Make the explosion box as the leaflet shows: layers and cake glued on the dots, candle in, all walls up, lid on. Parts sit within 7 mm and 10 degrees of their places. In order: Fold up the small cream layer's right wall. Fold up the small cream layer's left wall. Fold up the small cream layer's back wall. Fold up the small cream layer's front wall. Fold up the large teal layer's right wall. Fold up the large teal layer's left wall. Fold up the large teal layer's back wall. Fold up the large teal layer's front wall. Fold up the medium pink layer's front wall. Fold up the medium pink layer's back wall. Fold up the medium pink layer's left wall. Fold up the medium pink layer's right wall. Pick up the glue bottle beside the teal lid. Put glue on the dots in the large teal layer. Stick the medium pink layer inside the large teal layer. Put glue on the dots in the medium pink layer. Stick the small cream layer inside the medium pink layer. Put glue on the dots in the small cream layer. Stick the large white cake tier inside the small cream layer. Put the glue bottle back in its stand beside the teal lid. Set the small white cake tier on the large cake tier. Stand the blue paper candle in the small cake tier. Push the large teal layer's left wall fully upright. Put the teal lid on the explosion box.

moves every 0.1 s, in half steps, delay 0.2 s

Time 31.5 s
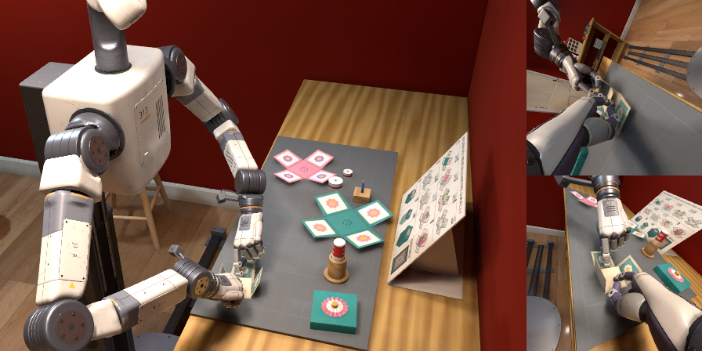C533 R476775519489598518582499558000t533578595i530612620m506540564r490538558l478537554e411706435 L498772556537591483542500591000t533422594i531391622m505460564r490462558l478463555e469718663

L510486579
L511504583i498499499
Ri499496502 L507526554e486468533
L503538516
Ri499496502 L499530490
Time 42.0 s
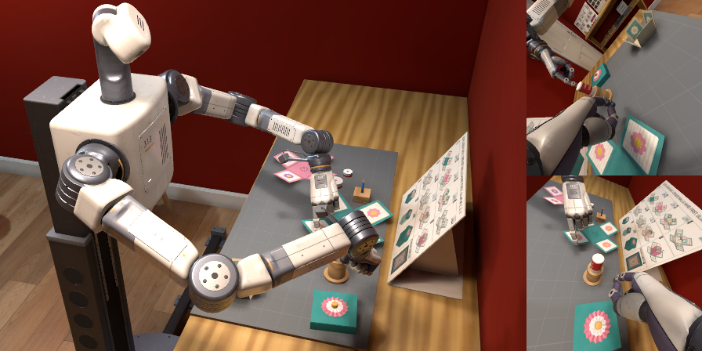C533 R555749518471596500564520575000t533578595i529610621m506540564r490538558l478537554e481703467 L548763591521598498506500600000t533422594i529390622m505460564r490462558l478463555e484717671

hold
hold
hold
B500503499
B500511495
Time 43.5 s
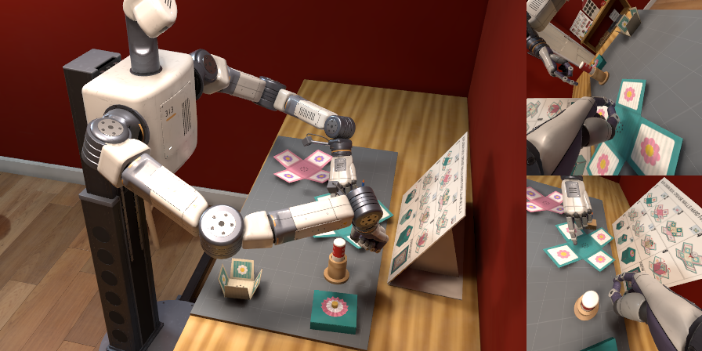C533 R561749543471596503573520565000t533578595i529610621m506540564r490538558l478537554e480703506 L563764617520598496519500598000t533422594i529390622m505460564r490462558l478463555e511717705

B493540482
B494529487
B497518492
hold
hold
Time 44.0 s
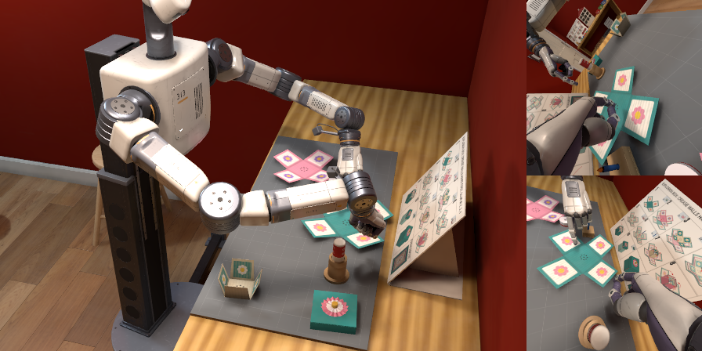C533 R562749555471596504577520560000t533578595i529610621m506540564r490538558l478537554e478703522 L569764629520598495525500597000t533422594i529390622m505460564r490462558l478463555e522717719

hold
hold
hold
hold
hold
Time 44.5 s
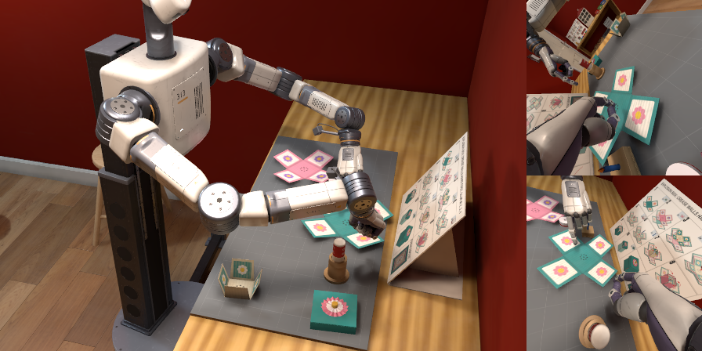C533 R562749554471596505577520560000t533578595i529610621m506540564r490538558l478537554e478703522 L569764628520598495525500597000t533422594i529390622m505460564r490462558l478463555e522717719

hold
hold
hold
R500506500 L500506500
R501538502 L501530502
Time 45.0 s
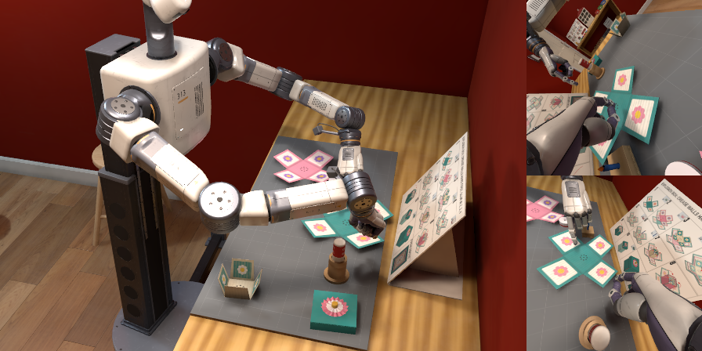C533 R562749554471596505577520560000t533578595i529610621m506540564r490538558l478537554e478703522 L569764628520598495525500597000t533422594i529390622m505460564r490462558l478463555e522717719

R500574503 L501552502
R498594504 L501544502
R500590503 L501520502
R500568503 L500512500
R498544501 L500518500
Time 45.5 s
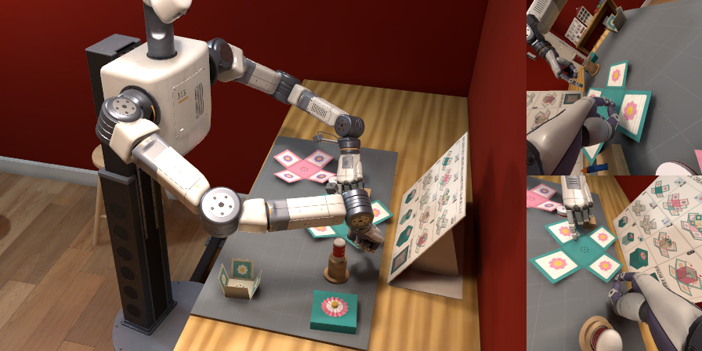C533 R562766555471596505577520560000t533578595i529610621m506540564r490538558l478537554e478710527 L569772628520598495525500597000t533422594i529390622m505460564r490462558l478463555e520720718

R498522504 L500518500
R498508507 L500512500
R498502507 Li500500499
R497496508
R495474512 Li500501500
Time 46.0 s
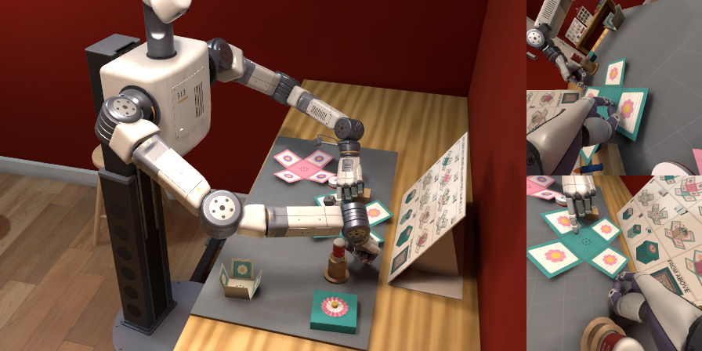C533 R561772556471596505577520560000t533578595i529610621m506540564r490538558l478537554e478713529 L569774628520598494525501597000t533422594i529389621m505460564r490462558l478463555e520721718

R493450519
R496438538e504478486 Li500502501
R500440558
R500452574 Li500502501
R501466584
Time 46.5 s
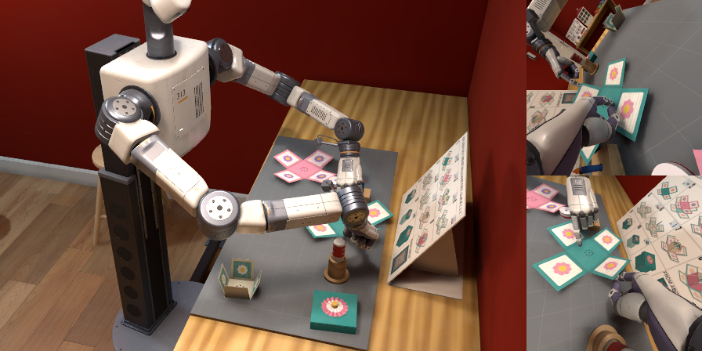C533 R560761563472596505577520560000t533578595i528610621m506540564r490538558l478537554e478709526 L569774628520598494526501597000t533422594i529389621m505460564r490462558l478463555e520721718

R501490584 Li500503501
R500514579i501501500
R494536561
R490546543 Li500503502
R490548525 Li500504502
